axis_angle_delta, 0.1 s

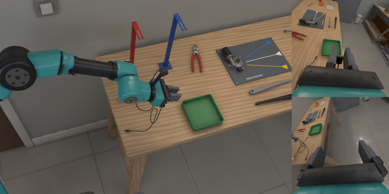R 486 -373 212, 90 -23 -37, -29 -95 -14, 94. L 840 -115 255, 83 -45 -32, -45 -89 8, 21. Camera 292 -488 1267, 38 36 -85, 78 -62 8

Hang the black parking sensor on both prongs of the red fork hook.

right position: 0.0 0.0 0.0
left position: -0.8 1.1 3.7; rotation: -0.44 -0.88 -0.20 7.4; gripper: 0.0
